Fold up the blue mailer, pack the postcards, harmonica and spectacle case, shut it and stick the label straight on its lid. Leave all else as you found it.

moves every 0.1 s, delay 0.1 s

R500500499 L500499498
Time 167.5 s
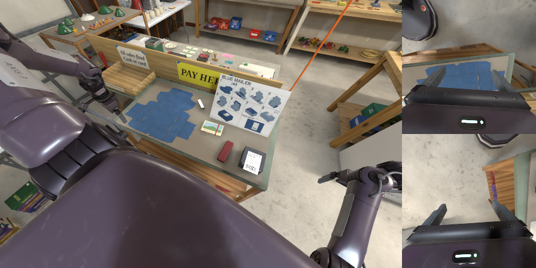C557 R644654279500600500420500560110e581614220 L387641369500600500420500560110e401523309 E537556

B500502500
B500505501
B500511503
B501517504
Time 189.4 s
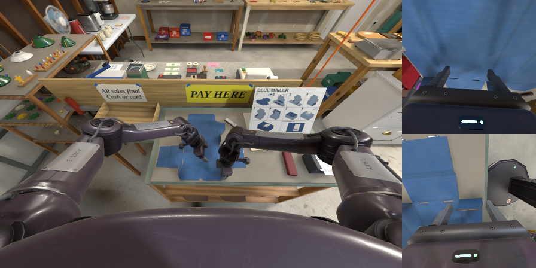C556 R530680312500600500500500400079e594580292 L509686340542591499500501600090e430582301 E500555

L499509498500500500500
hold
hold
hold
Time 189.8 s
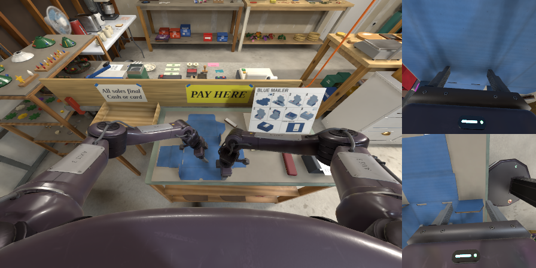C555 R530682313500600501500501400079e594581293 L510689342543590500500500600089e432584302 E500555

hold
hold
R500499505499500500500
R501500509
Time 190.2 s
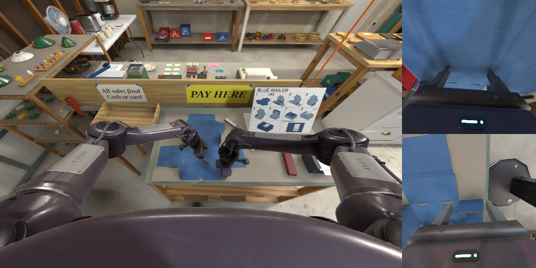C555 R530682313500600500500500400079e594581293 L509689342543590500500500600089e432584302 E500555

R501500506
R501499506501501500500
R501494509
R501488513
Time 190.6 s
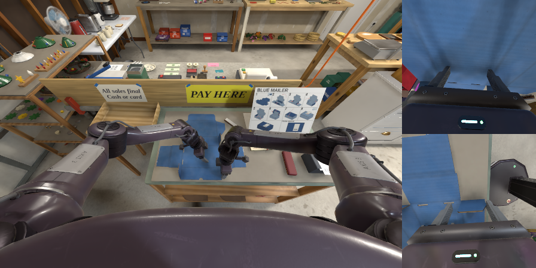C555 R530681315500600499500499400080e593580294 L509689342543590500500500600089e432584302 E500555

R500485517
R500485521
R501487523
R501489526
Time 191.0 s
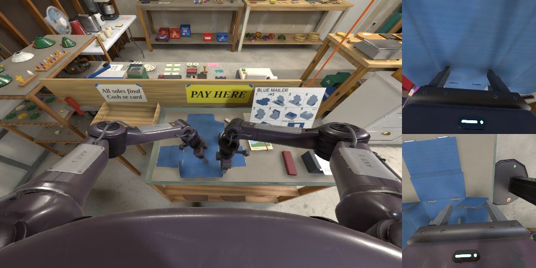C555 R530674322500600498500498400081e593577297 L509689342543590500500500600089e432584302 E500555

R500494528
R500498527
R501501526
R501505524
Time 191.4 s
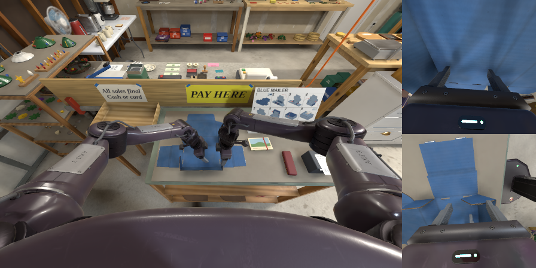C555 R530672331500600498500498400080e590575299 L509689342543590500500500600089e432584302 E500555

R501508521
R502509516 L500505497500500501461
R502508508 L500488495
L500468492e484481505
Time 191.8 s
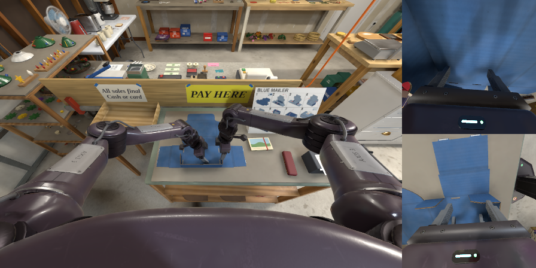C556 R530673338499600498499498400079e586575300 L509688341542591500500500600090e432583301 E500555

L501453492500500500500
R501503496 L500454488
L500467478499501500465
L500482468
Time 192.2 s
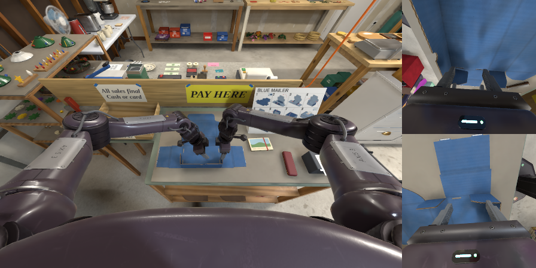C556 R530673338499600499499499400079e586575299 L509670336542591500500500600058e423575302 E500555

L499493460500500500500
L499499458e486502494
L500501472
hold
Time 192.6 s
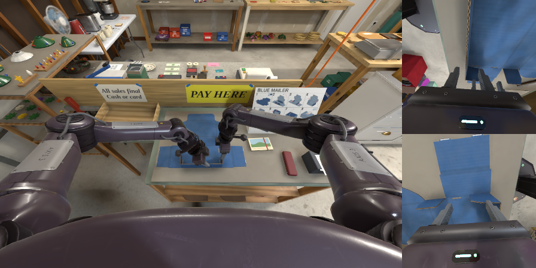C556 R530673338499600499499499400079e586575300 L509667319542591500500500600045e415574300 E500555

hold
hold
hold
hold
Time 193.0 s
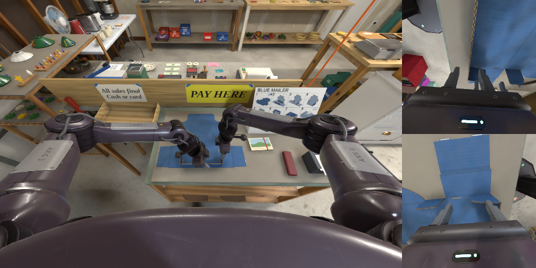C556 R530673338499600499499499400079e586575299 L509668319542591500500500600045e415574299 E500555

L500515499
L501531500500499500471
L501534501
L500530502
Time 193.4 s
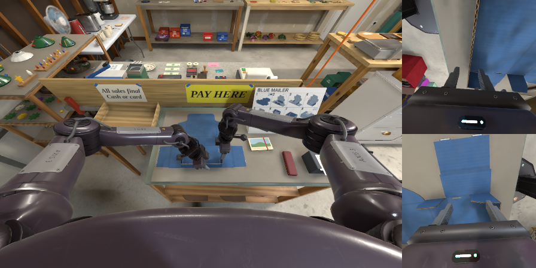C556 R530673338499600499499499400079e586575300 L510676319542591500500501600044e416578299 E500555

L499527502
L500523501
L500514500
hold
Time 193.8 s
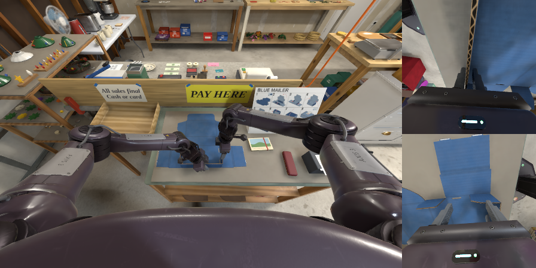C556 R530673338499600499499499400079e586575299 L510688320542591500499501600016e421585297 E500555

hold
L499499499501500500484
hold
L500500499500500500500
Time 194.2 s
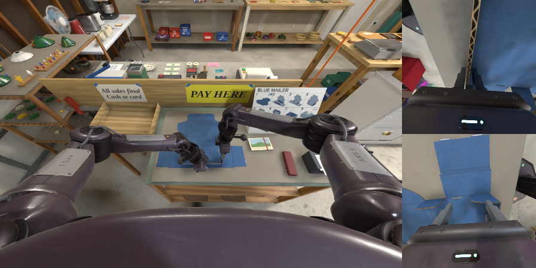C556 R530673338499600499499499400079e586575299 L510688320542591500499500600016e421585297 E500555

hold
hold
hold
hold
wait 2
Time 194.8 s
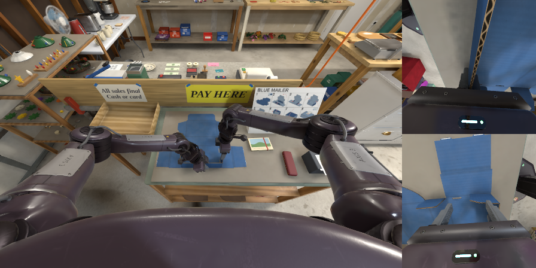C556 R530673338499600499499499400079e586575299 L510688320542591500500500600003e421585297 E500555

hold
R501501500
R501491511 L500502500
R501482525 L500505500
R500486538e475489514 L499506499
R499497546500499500500e463491515
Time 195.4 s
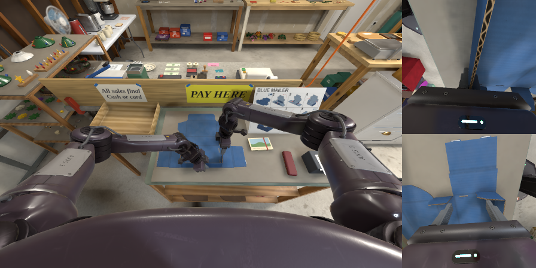C555 R530669349500600499499499400079e581572303 L510688321542591501500499600003e421585298 E500555

R499502547
R500503542500499499500
R501508529e452501505
R501517514501500500500e464507500
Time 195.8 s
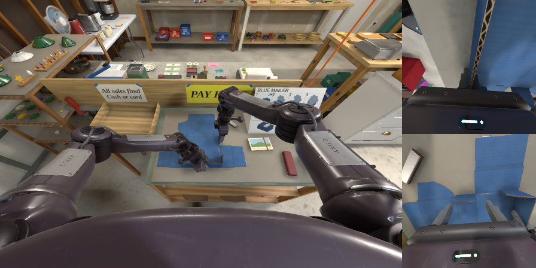C556 R530670365500600499501499400079e566571307 L510688321542591500500500600003e421585297 E500555

R502524503
R501527496
R501519496
R501507497
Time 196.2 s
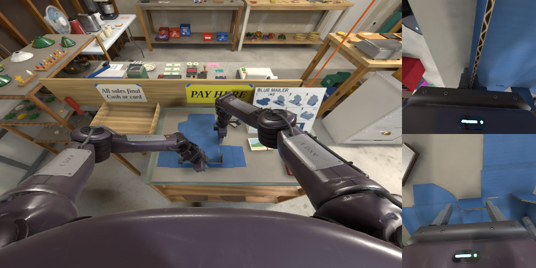C556 R530681367500600499501499400079e553576306 L510688321542591500500500600003e421585297 E500555

R501501498
hold
hold
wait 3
R502498497
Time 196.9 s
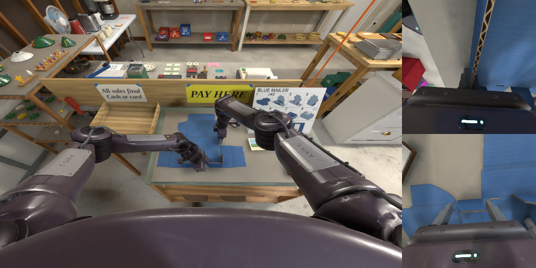C556 R530682367500600500501500400079e551577305 L510688321542591500500500600003e421585298 E500555

R502498496
hold
hold
hold
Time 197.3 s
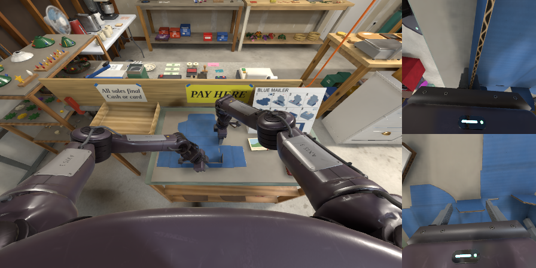C556 R530681367500600500501500400079e553577305 L510688321542591500500500600003e421585298 E500555

R502500491
R503501485
R503500489
R501499493500500500500
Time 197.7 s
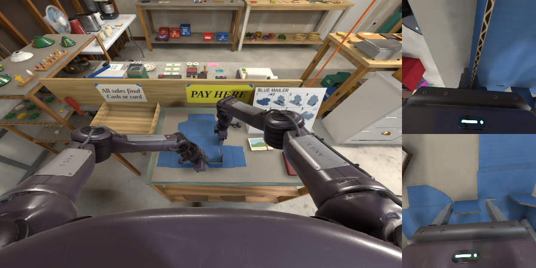C556 R531682364500600500501500400080e561576305 L510688321542591500500500600003e421585297 E500555

R499494491
R499488487
R500486481
R501486477
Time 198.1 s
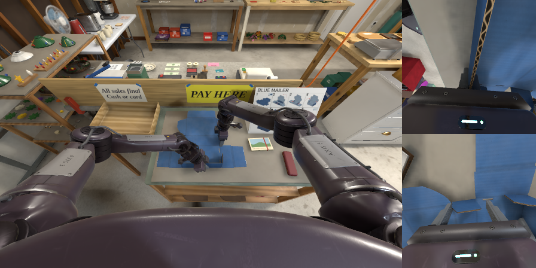C556 R531679362500600502500502400081e567575305 L510688320542591500500500600003e421585297 E500555

R501489473
R501493471
R501497470
R500501470
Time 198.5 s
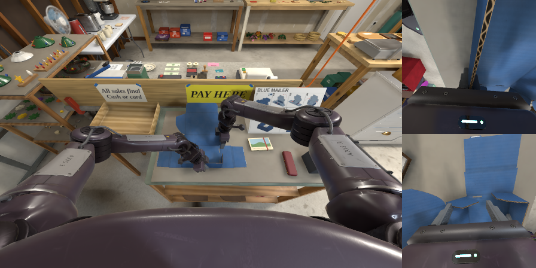C556 R530672352500600503500503400080e580572303 L510688320542591500500500600003e421585297 E500555

R500505472
R501508474497500500484
R501511478
R501512482
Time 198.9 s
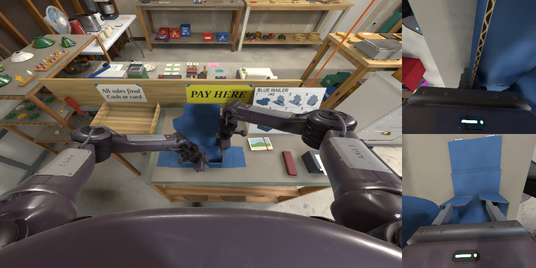C555 R530672344500600503500503400080e585573302 L510688321542591500500500600003e421585298 E500555

R501511489
R501508495
R501508498e495500502
R501508499
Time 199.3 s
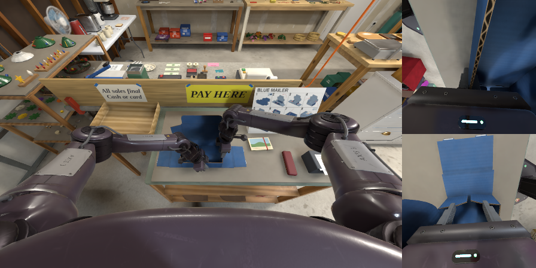C555 R530674339500600501500501400064e586573301 L510688321542591500500500600003e422585298 E500555

hold
R501508499
hold
hold
L500506499500499500522
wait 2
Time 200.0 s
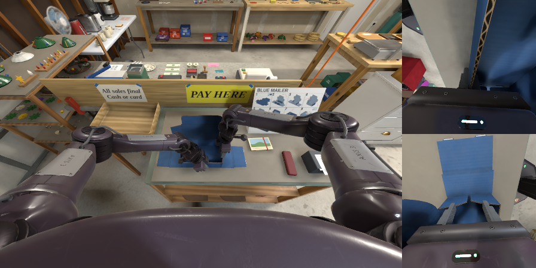C555 R531674340500600501500501400064e586573302 L510688321542591499500501600003e422585299 E500555

hold
L500504501
hold
L499493503
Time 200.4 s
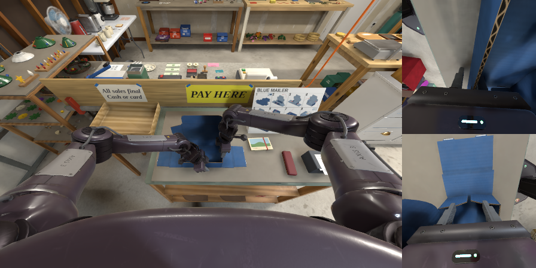C555 R530674340500600501500501400064e585573302 L510689321543590500500501600024e422585298 E500555

L499473502e491484505
L499457499500501500500e487476507
L495455499e484476504
L485465503498495502475
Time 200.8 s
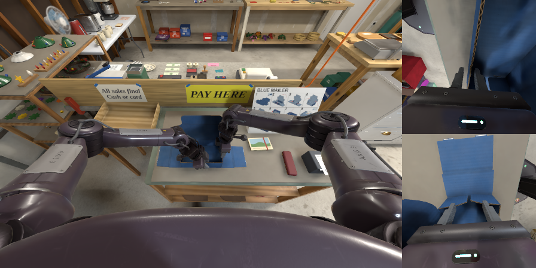C555 R530674339500600501500501400064e586573301 L509676321542591500500500600025e418579299 E500555

L471480508496485507500
L459491511494477510500
L453497512493475510500
L450499513493475510500e486492495
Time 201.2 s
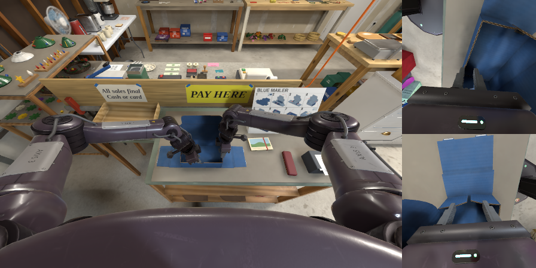C555 R530674339500600501500501400064e586573301 L492667325530595503470506595006e407572297 E500555

L450500513492475511500e488491496
L451500513493475511500e491494496
L451502512493475510500e492495496
L452505512494474508500
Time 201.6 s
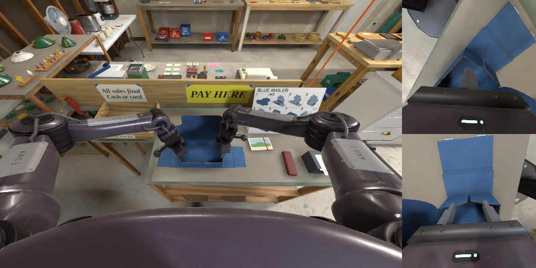C555 R530674339500600501500501400064e586573301 L470668331514599501435508575000e402569295 E500555

L452508512496473506500
L454511512498472504500
L454513512498472503500
L454513512498472503500
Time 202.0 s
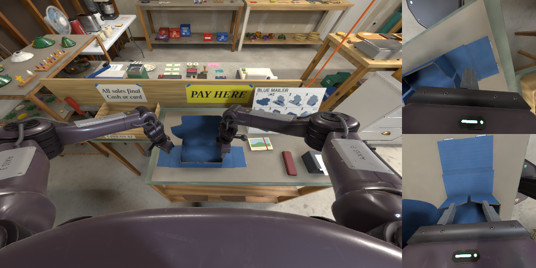C555 R531674339500600501500501400064e586573301 L451671336507600501411506545000e398570291 E500555

L454513512499472504500e494502494
L461515511499476503500
L472519509499481502500
L485524505499488501500
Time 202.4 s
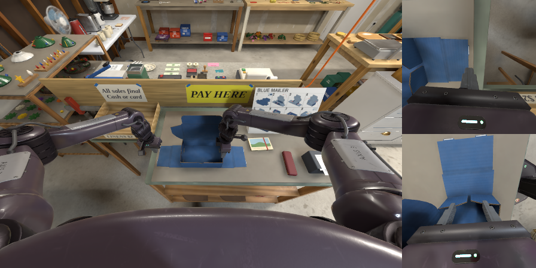C555 R531674339500600501500501400064e586573301 L433678341503600500400503508000e395571287 E500555

L496527502
L502522500
L503510499501500501500
L501501500
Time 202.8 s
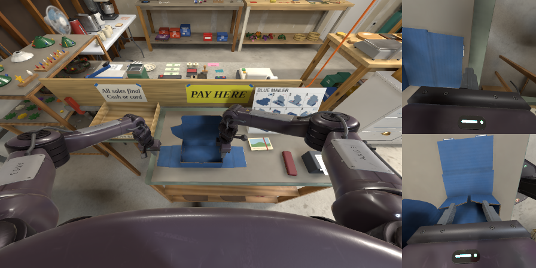C555 R531674339500600501500501400064e586573301 L431688341502600500400502500000e398577288 E500555

hold
hold
hold
L504504501500500501500
L507507502500500502500
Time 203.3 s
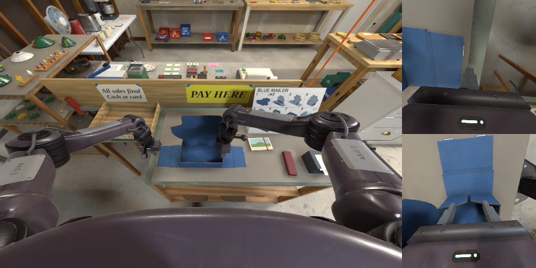C555 R531674339500600501500501400064e586573301 L431688342502600500400502500000e399578289 E500555

L509505501
L509501500499500498500
L506496499499500488500
L507491499500501476500
